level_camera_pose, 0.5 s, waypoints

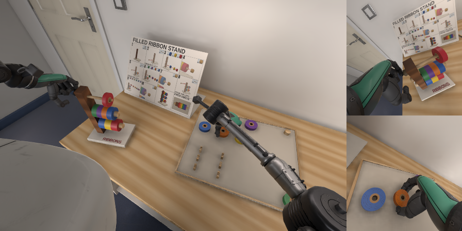R 189 576 451, 0 100 1, 78 -1 62, 47, tips 15 14 125, 24 77 126, 6 77 126, -10 40 66, -21 39 59. L -386 393 466, 17 98 -4, -24 1 -97, 18, tips 17 -24 106, 17 -70 107, 6 -44 74, -10 -40 66, -22 -39 59. Base. Camera 601, -3 72 69, 100 4 0
R547644363500600501578499562047t500500500i500500500m500500500r500500500l500500500 L404598366517598496476501403018t500500500i500500500m500500500r500500500l500500500 B500500500

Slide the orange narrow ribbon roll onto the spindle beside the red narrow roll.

R547636363495600502578503562030t501520497i499489498m500490498r500500495l502500495 Li500500501l501501500
